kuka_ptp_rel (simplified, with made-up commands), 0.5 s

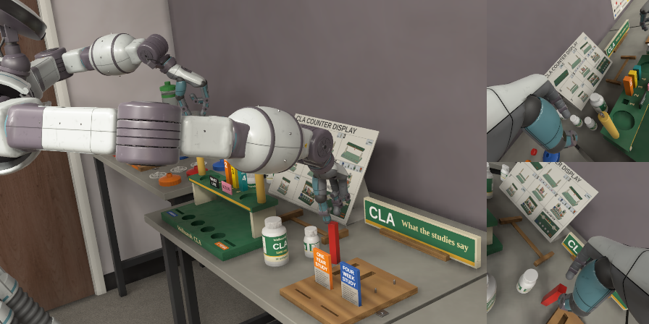R joints 116 54 -111 86 99 -36 -9, 830 -306 144, 0 0 -100, 80 59 0, 18, tips 21 31 153, 23 85 154, 9 54 92. L joints 128 79 -98 125 76 -63 36, 622 331 332, 0 -1 -100, -97 25 -1, 15, tips 22 -33 153, 23 -83 155, 9 -54 93. Torso joints 482. Base. Camera 269 -1640 744, 24 93 -29, 96 -28 -10

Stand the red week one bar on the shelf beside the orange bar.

R: PTP_REL {A1 -1.78, A2 -0.40, A3 0.21, A4 -0.78, A5 -0.39, A6 1.24, A7 -0.41}
L: PTP_REL {A1 -0.04, A2 -0.07, A3 0.01, A4 -0.08, A5 0.00, A6 0.01, A7 0.00}
L: GRIP(14.5)
